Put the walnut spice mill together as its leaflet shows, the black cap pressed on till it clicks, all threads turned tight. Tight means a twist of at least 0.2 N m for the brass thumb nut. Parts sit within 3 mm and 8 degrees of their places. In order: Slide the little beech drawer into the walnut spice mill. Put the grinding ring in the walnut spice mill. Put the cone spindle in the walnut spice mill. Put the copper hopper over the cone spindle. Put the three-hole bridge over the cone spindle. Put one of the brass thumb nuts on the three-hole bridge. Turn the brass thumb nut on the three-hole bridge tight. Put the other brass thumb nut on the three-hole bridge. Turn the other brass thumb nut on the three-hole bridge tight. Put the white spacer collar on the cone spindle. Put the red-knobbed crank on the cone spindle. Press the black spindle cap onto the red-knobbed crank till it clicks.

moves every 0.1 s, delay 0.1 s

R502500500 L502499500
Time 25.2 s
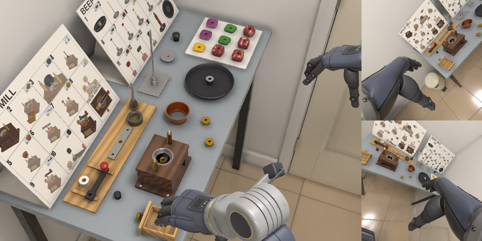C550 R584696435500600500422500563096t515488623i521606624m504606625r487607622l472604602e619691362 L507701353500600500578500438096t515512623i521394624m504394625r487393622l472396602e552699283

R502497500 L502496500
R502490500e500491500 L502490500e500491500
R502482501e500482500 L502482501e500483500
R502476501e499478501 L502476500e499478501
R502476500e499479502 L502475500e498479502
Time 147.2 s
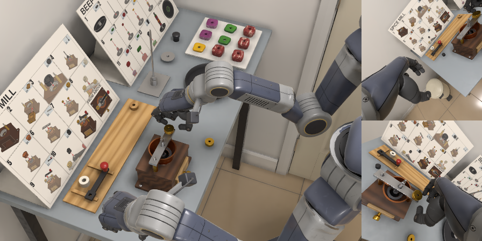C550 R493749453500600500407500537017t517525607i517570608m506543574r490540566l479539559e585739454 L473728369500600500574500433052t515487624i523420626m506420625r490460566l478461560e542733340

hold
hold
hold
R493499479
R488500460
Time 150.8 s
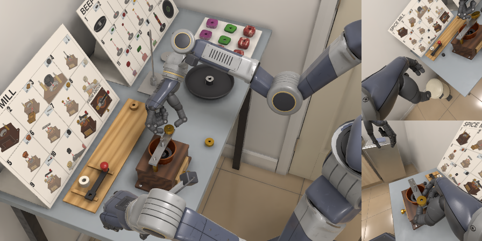C550 R492747447528577443410500455015t517525607i517568608m506543574r490540566l479539559e569729463 L474728369500600500574500433052t515487624i523420626m506420625r490460566l478461560e542732340

Rt500501499i500496497
Rt500505496i502488493m500500498r500500498l500501498
Rt501511493i504482490m500500497r500500497l501500497
Rt501514492i504481489m500500497r500500497l501501497
Rt501517492i503479489m500500497r500500497l501501498
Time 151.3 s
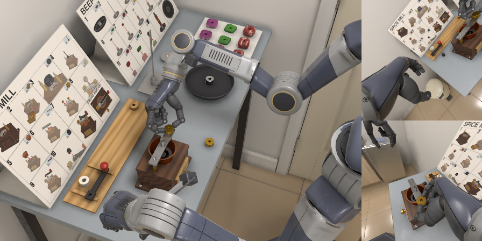C550 R492748446528577443410500456011t518528606i518565608m506543572r490540564l479539557e569729463 L473728369500600500574500433052t515487624i523420626m506420625r490460566l478461560e542732340

Rt501518492m500500497r500500497l500500498
Rm500500497r500500497l500500498
Rt501518491m500500497r500500497l500500498
hold
R503499500500501500500i502479488m500500497r500501498l500501498
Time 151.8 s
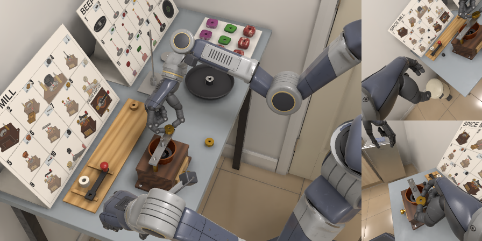C550 R491747447528577443410500456011t518528607i519564609m506543567r490540559l479540554e569729463 L473728369500600500574500433052t515487624i523420626m506420625r490460566l478461560e542732340

R504499500500508500500
R504499501500515500500
R504499501500519500500m500501498r500501499l500501499
R504500501500520500500
R503501501500519500500t505517492i503477485m500501499r500501499
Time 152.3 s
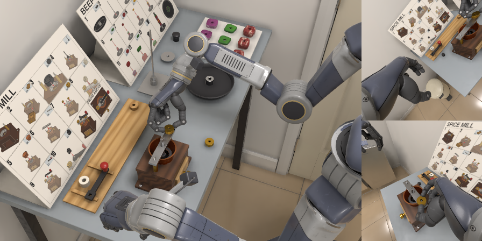C550 R492747446514577438403500478010t514529606i519565610m506544563r490541557l478541552e576734460 L474728369500600500574500433052t515487624i523420626m506420625r490460566l478461560e542732340

R503501501499518500500
R502501501500512500500
Rt507516493r499501499
R502501502500501500500
hold
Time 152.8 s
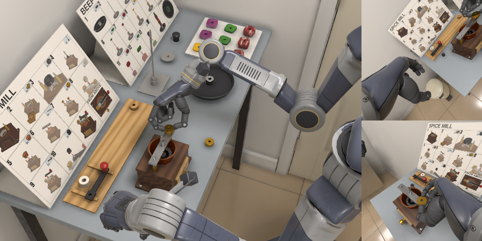C550 R492747446501577436400500497011t514529606i518565610m506545563r490542556l478542551e584738457 L474728369500600500574500433052t515487624i523420626m506420625r490460566l478461560e542732340

hold
R503501501500510500500
R503501501500518500500
R503501501500520500500
R503501501500520499500
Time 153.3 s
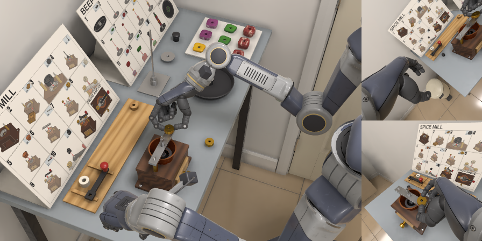C550 R491747446491577436401499514011t514529606i518565610m506545563r490543556l478542551e589740456 L474728369500600500574500433052t515487624i523420626m506420625r490460566l478461560e542732340

R503501499500520499500
R503501498500519500500
R502501498500512500500
hold
Rt507516493i505479485
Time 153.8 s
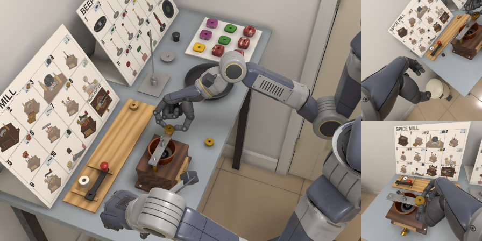C550 R492747448473576441409499541010t515529606i517564610m506545563r490543556l478542551e599744455 L474728369500600500574500433052t515487624i523420626m506420625r490460566l478461560e542732340

hold
R501501497500502500500
R501501496500509500500
R502501495500516499500
R501501495500518499500
R500501494500519499500
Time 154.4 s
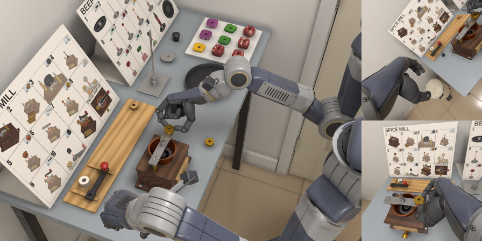C550 R492747448464576447417500556010t516529605i517564609m506545563r490543556l478542551e602744454 L474728370500600500574500433052t515487624i523420626m506420625r490460566l478461560e542732340

R500501494500520500500
R499500494500518500500t507515495
R498500494500511500500
hold
Rt503515493i504481489
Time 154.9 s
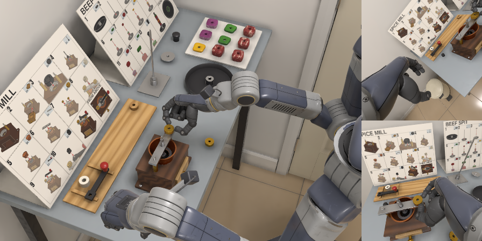C550 R493747449450576459436499577008t516530605i518562608m506545563r490543556l478542551e606745453 L474728370500600500574500433052t515487624i523420626m506420625r490460566l478461560e542732340

hold
R495500493500501499500
R496501493500507499500
R496501493500514500500
R496502493500517500500
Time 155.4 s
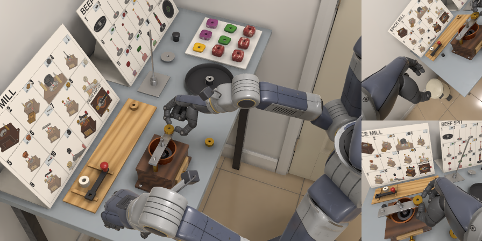C550 R493747448447576463442500582007t515531605i518563609m506545563r490543556l478542551e605745452 L474728370500600500574500433052t515487624i523420626m506420625r490460566l478461560e542732340

R495502494500516499500t505512495i504481488
R495502495500510499500
Rt506510496i504482488
Rt506510497
Ri504482489
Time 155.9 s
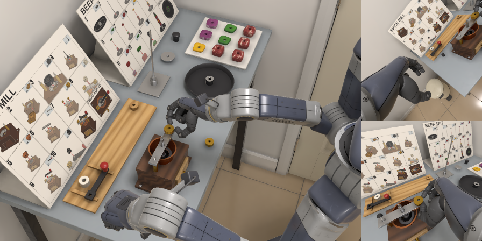C550 R493747448441576474459500591006t512533603i517563609m506545563r490543556l478542551e603744449 L474728369500600500574500433052t515487624i523420626m506420625r490460566l478461560e542732340

R495502497500500500500t507509497
R495502496500504500500
R495502496500508499500
R495502496500506499500i504483489
Rt507507498
hold
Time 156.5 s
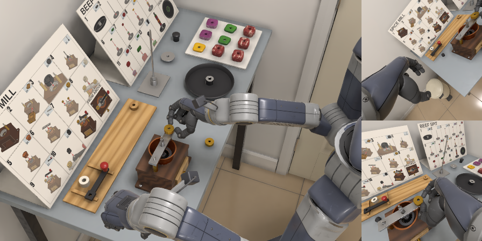C550 R493747448439576479467500594005t511534603i517563609m506545563r490543556l478542551e602743448 L474728369500600500574500433052t515487624i523420626m506420625r490460566l478461560e542732340

Ri504484490
R495502497500499500500
R493501497500492500500
R491499496500484500500
R491498495500481501500
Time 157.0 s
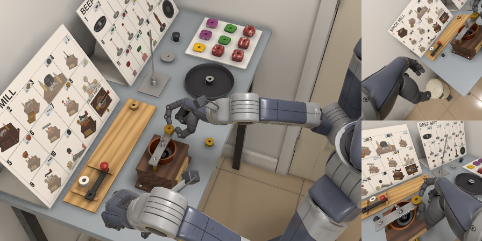C550 R494748449440577477463500593005t516533603i526563610m506545563r490543556l478542551e603744449 L474728370500600500574500433052t515487624i523420626m506420625r490460566l478461560e542732340

R491498494500481501500t502506499i494485491
R492498493500488501500t501502499i497495497
Rt501499500i502500500
R495501493500498500500t503497500i506502500
Rt502495500i503503500
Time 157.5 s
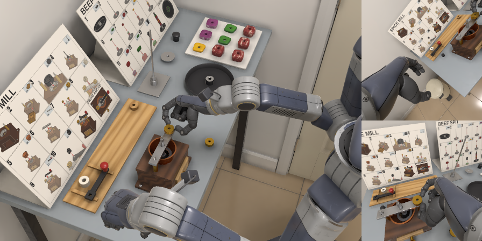C550 R493747449447576463443500582005t513534603i524564609m506545563r490543556l478542551e605745452 L474728370500600500574500433052t515487624i523420626m506420625r490460566l478461560e542732340

R496499495t503494503i502504500
Rt504488504i498510499m500499505r500500503l501498502
Rt506488504i494509499m500498507r500499504l500499503
Rt503494502i493504499m500499507r500498507l501498506
Rt501499501i494500499m500500506r500499504
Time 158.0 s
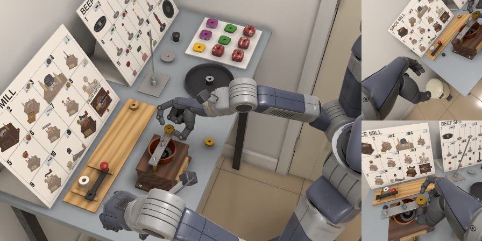C550 R491747447447576463442500581022t516521606i524574609m506543567r490542559l478540553e604744452 L473728369500600500574500433052t515487624i523420626m506420625r490460566l478461560e542732340

Rm500501504r500501503l500500503
Rt499501500i497499500r500500502l500500502
Ri498499500m500500501r500500502
Rm500500501
Rr500499501l501500501
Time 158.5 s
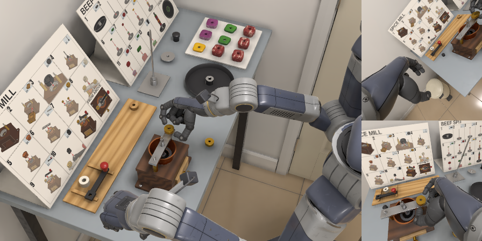C550 R491747447447576463442500581023t516520606i517573608m506543574r490541565l478539559e604744452 L474728369500600500574500433052t515487624i523420626m506420625r490460566l478461560e542732340

hold
Rr500499501 Lt500502501i499496501m500504498
Lt500510501i497488501m499521488
Lt500518500i495483500m499533469
Lt500521498i494483498m500529460
Li495487497m501514468
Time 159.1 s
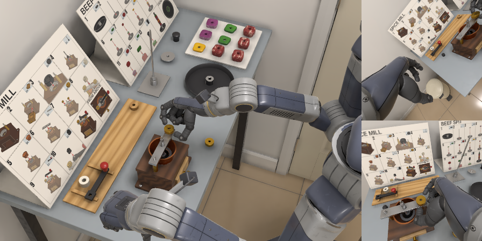C550 R491747447447576463442500581022t516521606i517573608m506544574r490540566l479539559e604744452 L474728369500600500574500433059t515501625i519405626m505449602r490460566l478461560e542732340

Lm501504484
Lm500502493
Lt500501500m500500495
hold
hold
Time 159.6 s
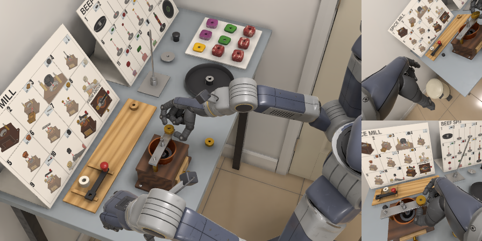C550 R491747447447576463442500581022t516521606i517573608m506544574r490540566l479539559e604744452 L474728369500600500574500433071t515512623i515395624m506457576r490460566l478461560e542732340

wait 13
R501498501 L503499502t501498501i500502501
R502490502501500500500 L508502508t500489501i499515501
R503481506502499499500e492497492 L515505516500499500500t500487501i499517498
R507478520504496497500 L524509526500498500500t500489500i500513496
R511479535506493495500 L531512535500498500500t500491495i501511484
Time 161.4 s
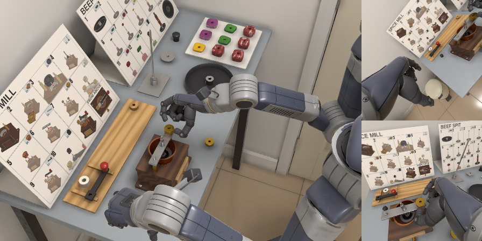C550 R492743448448577464442499581022t516521606i517573608m506544574r490540566l479539559e603744450 L477730373500600500575500433054t515502625i515409625m506457575r490460566l478461560e544734342

R514483545508491493500 L534513540500498500500t500489489i501511485
R515489548509490492500 L534513541500497500500t500489483i501510489
R515492549510490493500 L533514541500497500500t501490487i501503497
R515491548510490493500 L532514541500498500500t500495493i500502500
R515491548510490492500 L532514542500498500500t500497498i500501500
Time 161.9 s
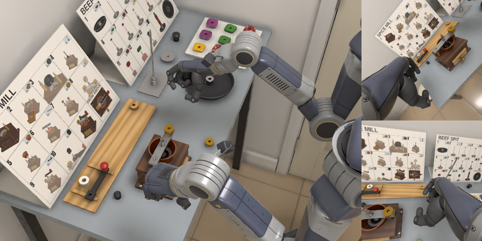C550 R499736472464588469429496570022t516521606i517573608m506544574r490540566l479539559e595742453 L494737394500600500578500437029t516485609i516425608m506457575r490460566l478461560e559743353

R515492548510490492500 L531514542500498500500
R515492548510491493500 L530514543500498500500t501496499i501504499m500500498r500500499l501500499
R516492548511491493500 L528514544500497500500t501498500i500500499m500500499r500500501
R516492548511490492500 L526515545500497500500i500499500r500500501
R515493547510490492500 L524515546500498500500m500500501e489499501
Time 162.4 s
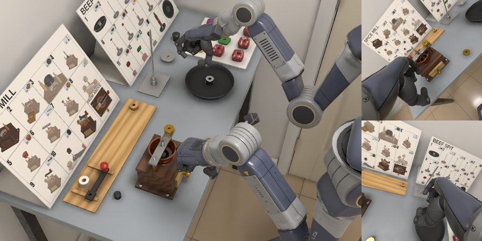C550 R508732500483597483417495555022t516521606i517573608m506544574r490540566l479539559e583737461 L511745418500600500581500441023t516480606i517428607m506457573r490460565l479461559e570746360

R514493546510491493500 L521516546500498500500e478497503
R513493543509492493500 L517517547500497500500l500500501e471496508
R511494533507493494500 L513519548501497500500e466493515
R508496523506495496500 L507520548501498500500
R505497511 L501522542501498500500
